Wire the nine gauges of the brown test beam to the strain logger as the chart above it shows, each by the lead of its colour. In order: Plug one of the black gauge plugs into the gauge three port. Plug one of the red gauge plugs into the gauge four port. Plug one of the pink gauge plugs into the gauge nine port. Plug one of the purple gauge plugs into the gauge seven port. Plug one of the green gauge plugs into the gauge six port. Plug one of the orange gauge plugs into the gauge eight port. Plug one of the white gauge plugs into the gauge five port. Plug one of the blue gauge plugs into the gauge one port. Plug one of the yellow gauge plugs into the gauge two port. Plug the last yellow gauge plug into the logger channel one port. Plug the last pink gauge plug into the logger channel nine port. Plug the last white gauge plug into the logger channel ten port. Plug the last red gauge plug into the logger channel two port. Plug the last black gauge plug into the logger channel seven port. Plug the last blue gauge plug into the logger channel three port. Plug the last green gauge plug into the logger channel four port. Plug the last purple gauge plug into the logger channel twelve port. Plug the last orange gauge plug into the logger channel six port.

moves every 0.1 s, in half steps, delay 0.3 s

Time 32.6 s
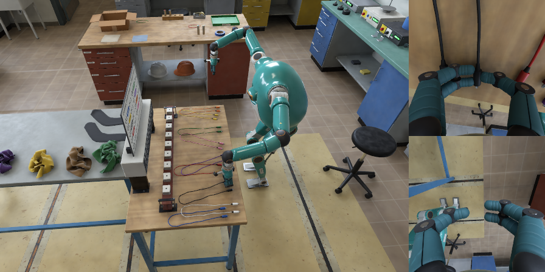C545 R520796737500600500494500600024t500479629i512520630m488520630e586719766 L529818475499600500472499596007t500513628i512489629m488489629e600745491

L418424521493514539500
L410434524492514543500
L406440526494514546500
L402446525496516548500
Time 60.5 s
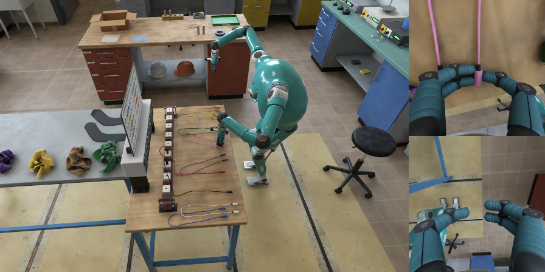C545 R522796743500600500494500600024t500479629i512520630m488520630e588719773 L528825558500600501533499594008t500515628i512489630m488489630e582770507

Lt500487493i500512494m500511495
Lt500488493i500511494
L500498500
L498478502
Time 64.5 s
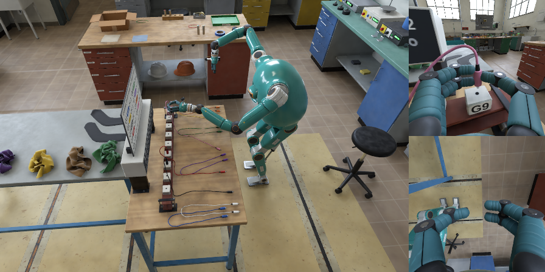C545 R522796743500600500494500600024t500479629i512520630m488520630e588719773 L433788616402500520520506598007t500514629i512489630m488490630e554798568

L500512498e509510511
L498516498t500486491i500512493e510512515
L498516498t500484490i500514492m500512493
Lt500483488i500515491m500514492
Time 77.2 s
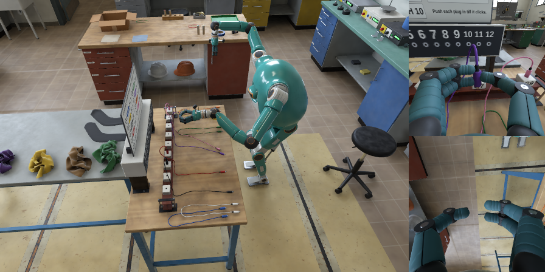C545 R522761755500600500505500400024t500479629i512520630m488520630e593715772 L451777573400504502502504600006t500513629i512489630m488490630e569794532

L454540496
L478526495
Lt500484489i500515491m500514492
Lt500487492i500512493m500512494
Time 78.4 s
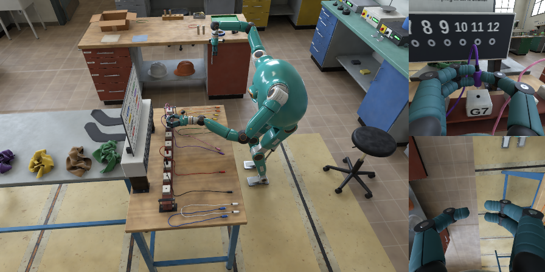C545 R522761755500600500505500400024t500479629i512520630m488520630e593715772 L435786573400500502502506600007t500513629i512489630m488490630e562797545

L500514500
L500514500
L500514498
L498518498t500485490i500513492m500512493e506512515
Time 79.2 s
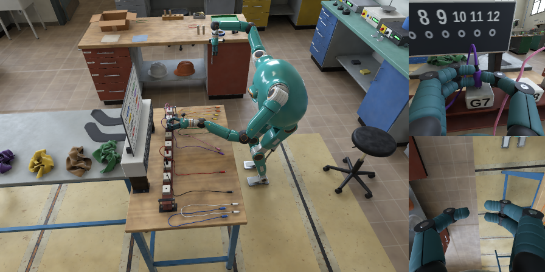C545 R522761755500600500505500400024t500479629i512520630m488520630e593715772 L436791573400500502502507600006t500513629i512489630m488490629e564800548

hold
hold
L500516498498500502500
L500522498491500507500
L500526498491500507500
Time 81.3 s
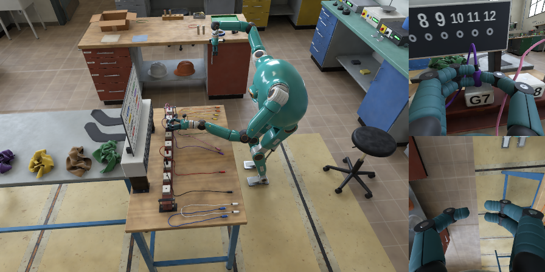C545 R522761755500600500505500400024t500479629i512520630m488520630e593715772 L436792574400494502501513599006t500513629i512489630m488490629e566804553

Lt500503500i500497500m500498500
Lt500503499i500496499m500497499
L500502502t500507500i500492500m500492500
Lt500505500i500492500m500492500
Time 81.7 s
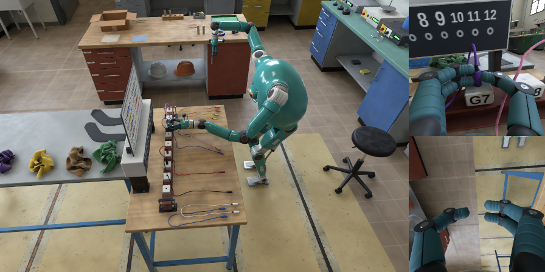C545 R522761755500600500506500400024t500479629i512520630m488520630e593715772 L436792574400496501501513599009t500515629i512488631m488488630e565804551

Li500495501
L500500500i500498500m500498500
hold
L504500501i500501500
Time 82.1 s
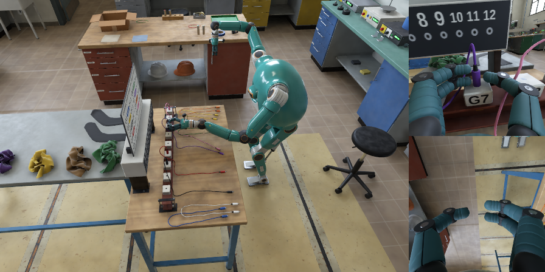C545 R522761755500600500505500400024t500479629i512520630m488520630e593715772 L436792574400496502501512599022t500520629i512480630m488481630e565804552

L528500500
L555500499
L585498499e564522456
L605492500501500496500e576516444
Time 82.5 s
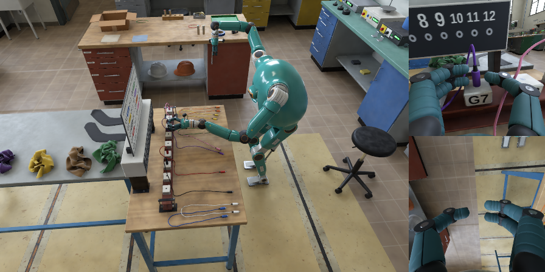C545 R522761755500600500505500400024t500479629i512520630m488520630e593715772 L439792574400496502501512599024t500521629i512480631m488480630e567805550

L613490503503500480500e562492426
L612488507503500462500e538464414
L606490510503498450500e508448424
L593490512503498444500e483444447
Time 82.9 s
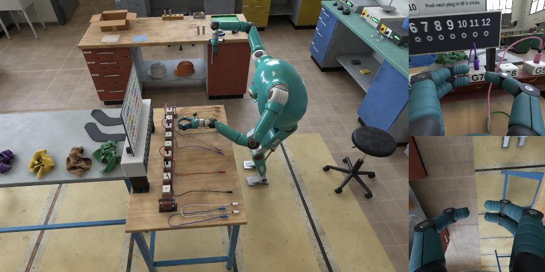C545 R522761755500600500505500400024t500479629i512520630m488520630e593715772 L460790575400502502502512599024t500521629i512480631m488480630e581807538

L585494513504498440500e464448469
L579496515504498438500e451454487
L575500514504496438500e443462504
L573502514502494440500e439468516
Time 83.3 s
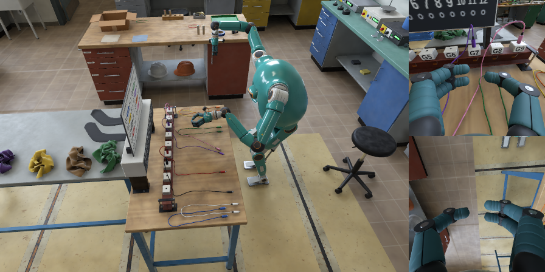C545 R522761755500600500505500400024t500479629i512520630m488520630e593715772 L482789577409542501505508600023t500521629i512480631m488480630e580796525

L571508513502494440500e440460514
L573512514504494438500e445444501
L575516512504492438500e455436492
L575522512502490440500e465438489
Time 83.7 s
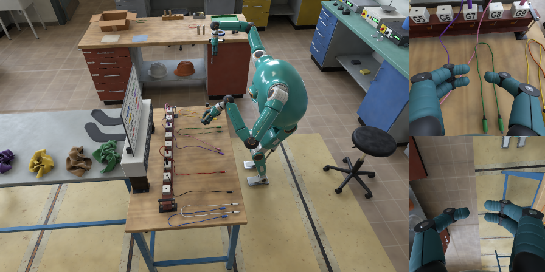C545 R522761755500600500505500400024t500479629i512520630m488520630e593715772 L499791580436577500504503600023t500521629i512480631m488480630e568788527

L575532514504490440500e475446489
L573542512504490442500e486456486
L565554511504490454500e498466482
L553562509504490470500e509472477
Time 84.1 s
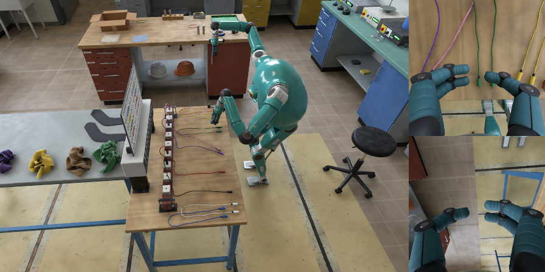C545 R522761755500600500505500400024t500479629i512520630m488520630e593715772 L517797583475597499498501600023t500521629i512480631m488480630e561775525

L535560507502494486500e513482481
L518550502501498494500e513500490
L506528501e509506495
hold
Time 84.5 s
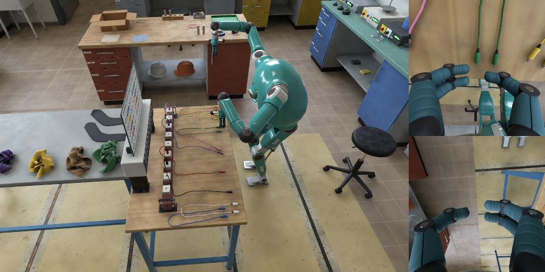C545 R522761755500600500505500400024t500479629i512520630m488520630e593715772 L529809585499600500492500600023t500521629i512480631m488480630e561770521

hold
hold
hold
L486512496
L473528492
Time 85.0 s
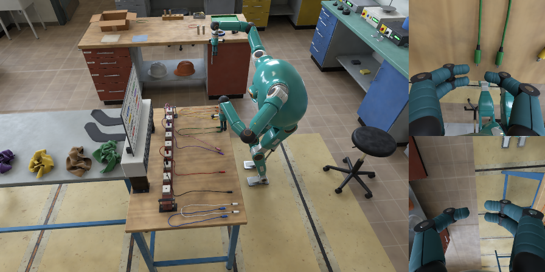C545 R522761755500600500505500400024t500479629i512520630m488520630e593715772 L531814585500600500491500600023t500521629i512480631m488480630e563770520

L475544493500502500500
L481554493500504502500
L491540493500504502500
L497518494502504500500
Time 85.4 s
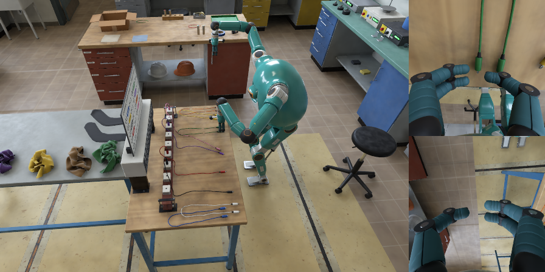C545 R522761755500600500505500400024t500479629i512520630m488520630e593715772 L526819584500600500492500600023t500521629i512480631m488480630e563772521

L501510494
L500506498
hold
hold
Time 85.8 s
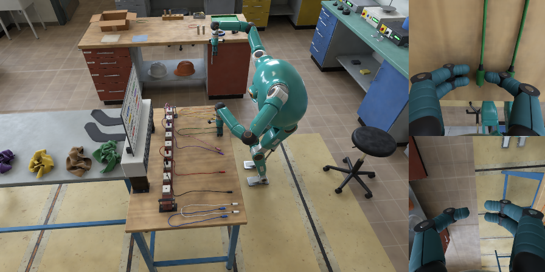C545 R522761755500600500505500400024t500479629i512520630m488520630e593715772 L525825583500600501495499600023t500521629i512480631m488480630e565774520

L500502500i500499501m500500501
hold
hold
hold
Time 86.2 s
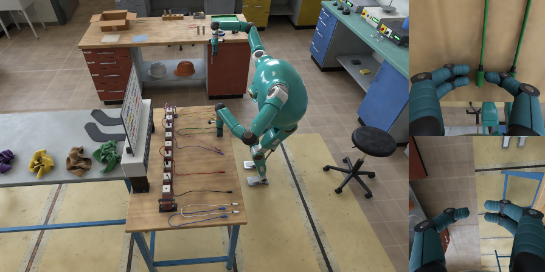C545 R522761755500600500505500400024t500479629i512520630m488520630e593715772 L525825583500600501495499600023t500521629i512481630m488480630e565775520

L502502500
Lt500496501i500503501m500504501
Lt500495500i500505500m500505500
Lm500505500
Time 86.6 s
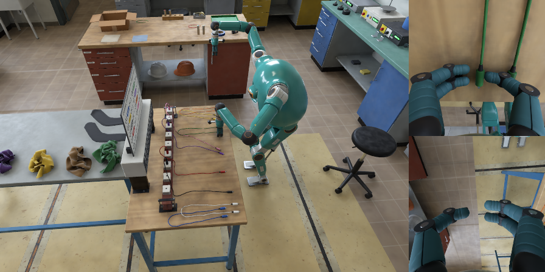C545 R522761755500600500505500400024t500479629i512520630m488520630e593715772 L525825583500600501495499600023t500521629i512480630m488480630e565774520

L502504500500500500500t500496500i500505500m500505500
Li500505500m500505500
Lt500497500i500505500m500505500
Lt500502500i500505500m500499500
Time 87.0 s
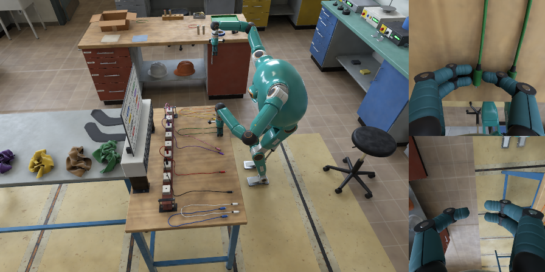C545 R522761755500600500505500400024t500479629i512520630m488520630e593715772 L525825583500600501495499600014t500516629i512485630m488485630e566775520

Lt500494496i500505497m500505497
Lt500487491i500510494m500510494
Lt500481487i500513491m500515491
hold
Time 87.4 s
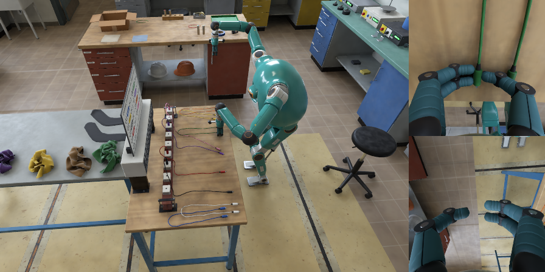C545 R522761755500600500505500400024t500479629i512520630m488520630e593715772 L525825583500600501495499600011t500516629i512489630m488487630e566775520

Lt500482489i500515492m500515492
hold
hold
hold
L498478500
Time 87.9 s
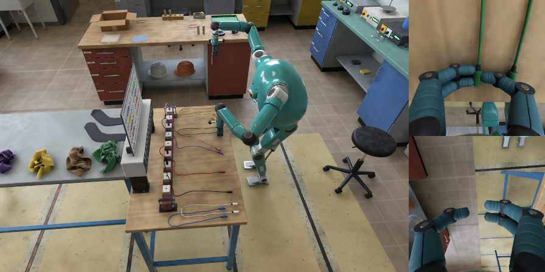C545 R522761755500600500505500400024t500479629i512520630m488520630e593715772 L525826583500600501495499600007t500513628i512489630m488488629e566775520

L492450497
L475422489500500502500
L458404482499500504500
L441402474498500516500
L432414467498500530500
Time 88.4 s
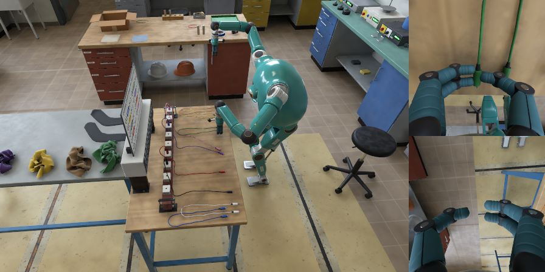C545 R522761755500600500505500400024t500479629i512520630m488520630e593715772 L523816582499600501495499600007t500513628i512489630m488488629e563770520

L422424463499500540500
L414432460498500544500
L411442460498500544500e515472482
L409448460498500548500e519480480
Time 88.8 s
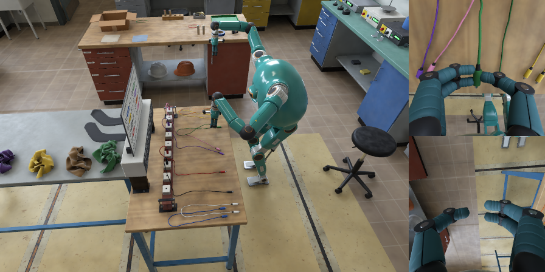C545 R522761755500600500505500400024t500479629i512520630m488520630e593715772 L508796575479598500495499600007t500513628i512489630m488488629e562760517

L405454459497500554500e523494481
L404460461498502558500
L407470467498502560500
L411482474500500561500
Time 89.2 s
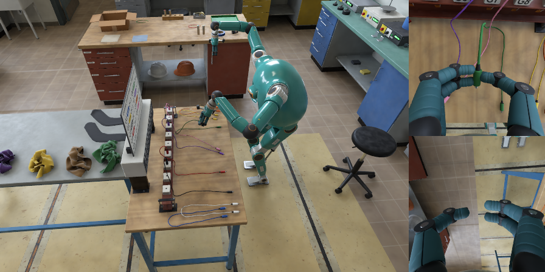C545 R522761755500600500505500400024t500479629i512520630m488520630e593715772 L486784566445584498495499600007t500513628i512489630m488488629e565756513

L412492480500500563500
L415502485499500564500e512572516
L416514493499500564500e509604540
L416524495500500563500e506642575
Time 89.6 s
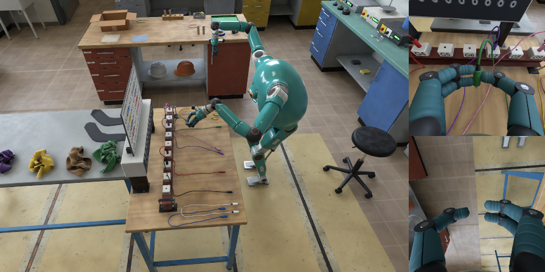C545 R522761755500600500505500400024t500479629i512520630m488520630e593715772 L468778560417556498496498600007t500513628i512489630m488488629e569761512

L421532487501500553500e503644599
L430540481501500540500e496616606
L446542479499500524500
L464538479
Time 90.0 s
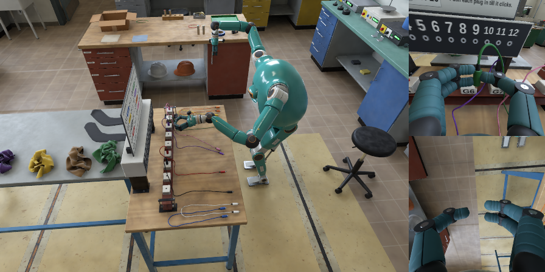C545 R522761755500600500505500400024t500479629i512520630m488520630e593715772 L446780557400510498498497600007t500513628i512489630m488488629e570789526

L481520487t500483489i500516490m500516491
hold
hold
hold
